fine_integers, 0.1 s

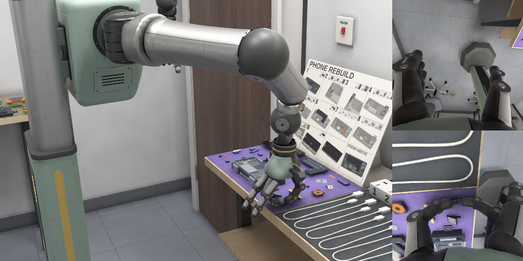R 409 -361 6, -3 1 -100, -100 0 3, 11, tips 0 -16 129, 23 96 135, 0 12 131, -23 96 134. L 379 348 255, 0 0 -100, 0 -100 0, 126, tips 0 76 145, 23 -74 147, 0 -74 147, -23 -74 147. Base. Camera -225 -1324 632, 36 87 -34, 92 -40 -4
40864,-36100,608,22082,-22152,-346,1079,0,-1637,12926,2303,9558,13483,0,1212,13094,-2303,9641,13429,37932,34824,25478,-31407,-15,40,12610,0,7574,14486,2303,-7403,14656,0,-7403,14656,-2303,-7403,14656,0,0,0

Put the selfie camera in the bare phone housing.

40855,-36135,1337,22078,-22154,-348,0,0,-1359,12845,2303,9200,13765,0,796,12916,-2303,9192,13796,37920,34844,25476,-31407,-14,36,12610,0,7574,14486,2303,-7403,14656,0,-7403,14656,-2303,-7403,14656,0,12,2
